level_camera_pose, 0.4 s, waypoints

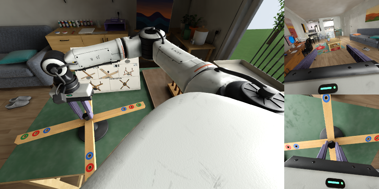R -253 421 298, 0 100 0, -100 0 -10, 30. L -321 150 -660, -98 7 17, 17 0 99, 128. Base. Head -55 44. Camera 538, 0 69 72, 100 0 0
R437605325500600500400500490030 L420537085402507517517500599128 B500500500 E500500

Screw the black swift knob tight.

R437605325500600500427500569000 E501500
